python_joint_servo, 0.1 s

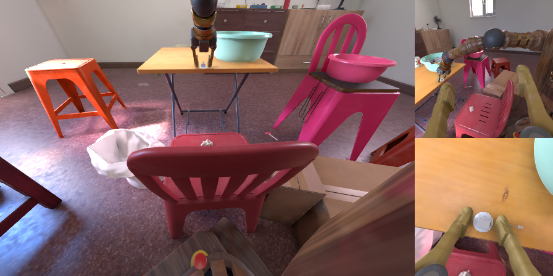R joints 101 -12 -54 60 70 -34 168, 679 -417 531, 46 -29 -84, -54 -84 0, 38. L joints 136 22 19 92 56 -79 66, 458 66 792, -22 -97 -7, -95 20 23, 100. Torso joints 10. Camera 150 -50 663, 61 -46 -65, -59 -81 1
right.servo_j([1.755, -0.202, -0.938, 1.054, 1.228, -0.587, 2.931])
right.gripper.move(0.038)
left.servo_j([2.366, 0.385, 0.326, 1.609, 0.976, -1.387, 1.147])
left.gripper.move(0.100)
torso.move(0.010)

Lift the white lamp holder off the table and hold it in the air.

right.servo_j([1.757, -0.201, -0.935, 1.056, 1.229, -0.585, 2.928])
